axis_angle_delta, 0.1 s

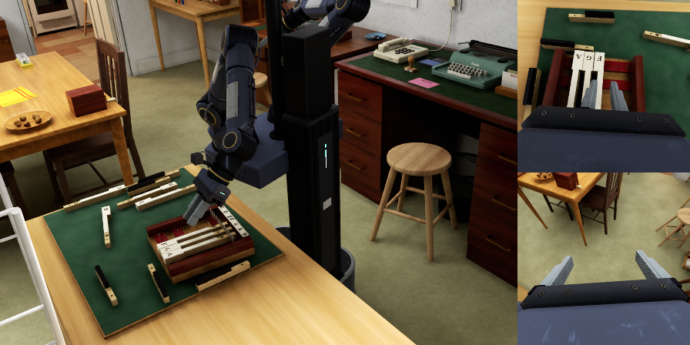R 296 -308 247, 80 14 -59, 23 -97 9, 110. L -259 610 95, 25 65 -72, 93 -36 0, 21. Base. Camera -1220 1289 844, 63 -61 -48, -73 -68 -9

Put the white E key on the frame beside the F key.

right position: 0.0 0.0 0.0; rotation: 0.22 0.96 0.20 0.1
left position: 2.8 -1.5 0.6; rotation: -0.95 0.31 0.10 5.1; gripper: 2.7
base: 0.0 0.0 0.0
